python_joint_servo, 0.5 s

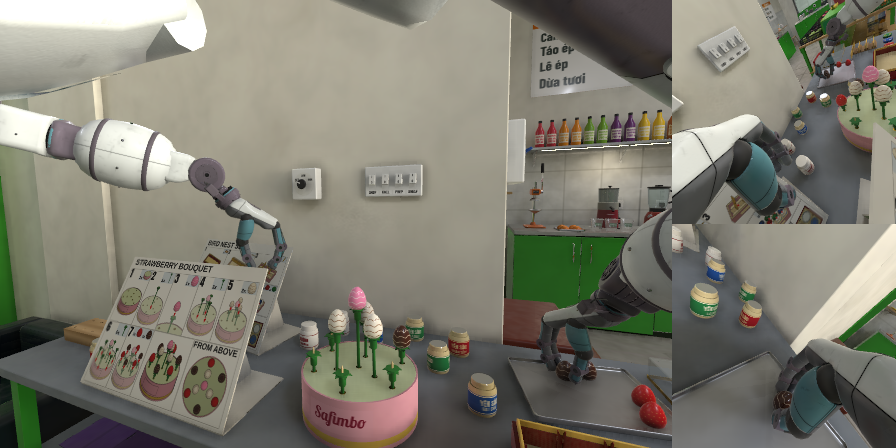R joints 85 50 -98 52 125 -34 -49, 842 -496 31, 2 0 -100, 86 51 2, 28, tips 21 32 154, 34 79 154, 9 82 155. L joints 112 54 -111 103 88 -38 6, 718 188 248, 0 0 -100, -71 70 0, 30, tips 21 -33 153, 34 -84 155, 9 -84 155. Torso joints 536. Base. Camera 34 -296 417, 92 37 -9, 37 -93 -2
right.servo_j([1.491, 0.868, -1.717, 0.908, 2.187, -0.597, -0.864])
right.gripper.move(0.028)
right.move_thumb(0.021, 0.032, 0.154)
right.move_index(0.034, 0.079, 0.154)
right.move_middle(0.009, 0.082, 0.155)
left.servo_j([1.958, 0.941, -1.930, 1.799, 1.535, -0.669, 0.101])
left.gripper.move(0.030)
left.move_thumb(0.021, -0.033, 0.153)
left.move_index(0.034, -0.084, 0.155)
left.move_middle(0.009, -0.084, 0.155)
torso.move(0.536)
base.move(0.000, 0.000, 0.000)

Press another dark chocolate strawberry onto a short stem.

right.gripper.move(0.010)
right.move_thumb(0.022, 0.042, 0.152)
right.move_index(0.033, 0.075, 0.154)
right.move_middle(0.009, 0.079, 0.154)
left.gripper.move(0.031)
left.move_index(0.034, -0.083, 0.155)
left.move_middle(0.009, -0.083, 0.155)
